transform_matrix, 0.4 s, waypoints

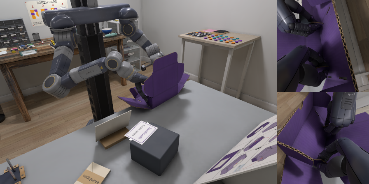R 559 -31 33, 43 -5 -90, 14 99 1, 0, tips 16 40 124, 24 53 125, 8 52 125, -10 43 56, -22 42 51. L 550 118 23, 58 32 -74, -51 86 -2, 0, tips 16 -44 122, 23 -57 124, 5 -56 124, -10 -42 56, -22 -42 51. Base. Camera 1104 -466 473, -71 50 -50, 60 80 -5
right matrix: -0.890 0.139 0.434 0.559 0.131 0.990 -0.049 -0.031 -0.436 0.013 -0.900 0.033; gripper: 0.000; thumb: 0.016 0.040 0.124; index: 0.024 0.053 0.125; middle: 0.008 0.052 0.125; ring: -0.010 0.043 0.056; little: -0.022 0.042 0.051
left matrix: -0.635 -0.506 0.584 0.550 -0.389 0.862 0.324 0.118 -0.668 -0.022 -0.744 0.023; gripper: 0.000; thumb: 0.016 -0.044 0.122; index: 0.023 -0.057 0.124; middle: 0.005 -0.056 0.124; ring: -0.010 -0.042 0.056; little: -0.022 -0.042 0.051
base: 0.000 0.000 0.000

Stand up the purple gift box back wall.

right matrix: -0.890 0.166 0.426 0.562 0.154 0.986 -0.063 -0.033 -0.430 0.010 -0.903 0.029; thumb: 0.018 0.068 0.111; index: 0.021 0.041 0.120; middle: 0.005 0.038 0.117
left matrix: -0.635 -0.511 0.580 0.561 -0.395 0.859 0.325 0.115 -0.664 -0.022 -0.747 0.021; thumb: 0.018 -0.063 0.112; index: 0.022 -0.050 0.121; middle: 0.005 -0.044 0.118; ring: -0.010 -0.043 0.056; little: -0.021 -0.041 0.051
